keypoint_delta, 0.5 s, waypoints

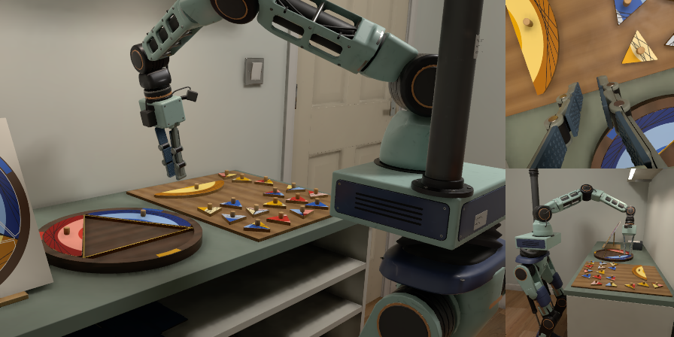R -179 306 1309, 19 97 18, 70 0 -72, 24. Base. Camera 410, 1 22 98, 100 -4 0

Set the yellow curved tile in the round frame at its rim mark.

R544509594444506455470507510 B500500500
